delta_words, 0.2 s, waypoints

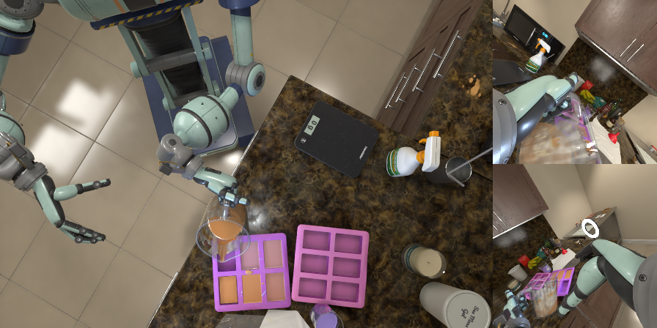R -308 722 -25, 87 49 -5, -4 -4 -100, 96, tips 15 -12 123, 21 106 124, 4 106 125, -13 107 122. L -35 813 -46, 23 26 -94, -97 9 -21, 0, tips 54 -100 78, 22 -40 60, 5 -44 52, -12 -43 52. Camera 1921, 1 99 10, 100 -1 0

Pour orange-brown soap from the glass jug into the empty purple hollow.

R away 1 tipaway 0 L left 1 down 3 near 6 tipaway 5t500500500i501499498m500499500r499499499
